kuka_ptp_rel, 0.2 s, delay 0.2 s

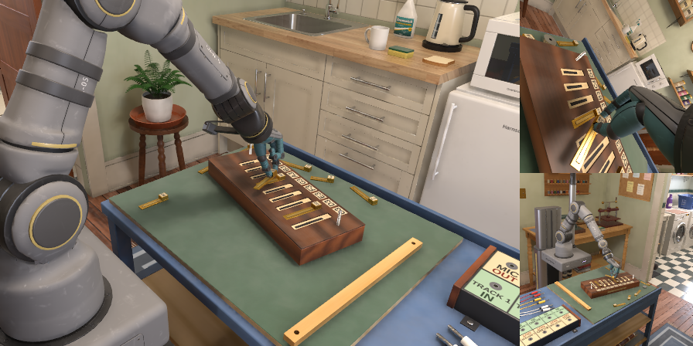R joints -12 21 -5 114 -44 4 36, 543 58 92, 10 -14 -98, 98 21 6, 5, tips 12 26 104, 13 50 106, 6 37 54. Torso joints 568. Base. Camera -59 -483 540, 63 60 -49, 71 -70 5

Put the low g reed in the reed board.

PTP_REL {A1 -2.46, A2 2.92, A3 -2.90, A4 -1.85, A5 0.43, A6 1.41, A7 4.13}
GRIP(0.0)
